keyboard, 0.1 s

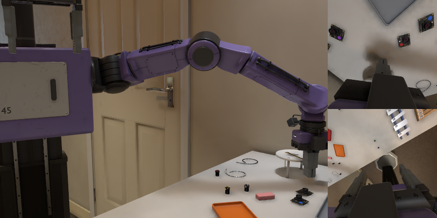R -204 -28 551, 0 100 0, -90 0 -43, 94. L 419 321 864, 1 100 0, -100 1 -5, 1. Base. Camera 1156, 0 15 99, 100 1 0

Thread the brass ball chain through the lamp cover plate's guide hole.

L> x1
